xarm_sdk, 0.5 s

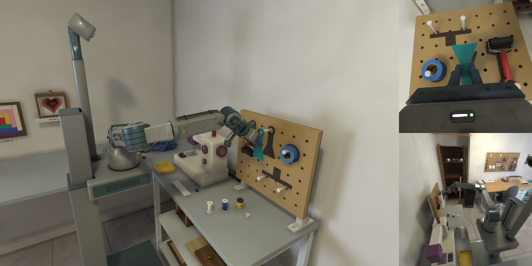R 549 -460 367, 77 0 -64, 2 100 3, 23. Base. Camera -166 -1123 722, 50 81 -31, 85 -52 1
arm.set_servo_cartesian([549.3, -460.0, 367.0, 177.7, 49.9, 177.0])
arm.set_gripper_position(176)
base.move(0.0, 0.0, 0.0)

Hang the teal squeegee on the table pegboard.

arm.set_servo_cartesian([559.8, -456.9, 367.1, 179.7, 50.3, 179.6])
arm.set_gripper_position(101)
base.move(0.1, 0.0, 0.0)
